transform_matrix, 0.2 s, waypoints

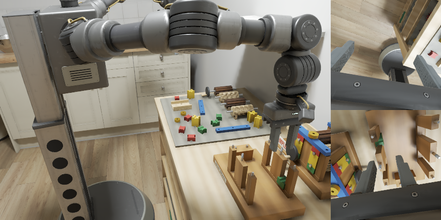R 530 -621 173, 0 -1 -100, -99 12 0, 37. L 552 311 219, 0 0 -100, 0 -100 0, 110. Base. Camera 85 -1048 575, 25 85 -46, 95 -31 -5
right matrix: -0.124 -0.992 -0.002 0.530 -0.992 0.124 -0.013 -0.621 0.013 0.001 -1.000 0.173; gripper: 0.037
left matrix: 1.000 0.000 -0.002 0.552 0.000 -1.000 -0.001 0.311 -0.002 0.001 -1.000 0.219; gripper: 0.110
base: 0.000 0.000 0.000

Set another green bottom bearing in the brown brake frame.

right matrix: -0.061 -0.998 -0.001 0.499 -0.998 0.061 -0.009 -0.569 0.009 0.000 -1.000 0.175
left matrix: 1.000 0.000 0.000 0.551 0.000 -1.000 0.000 0.310 0.000 0.000 -1.000 0.220
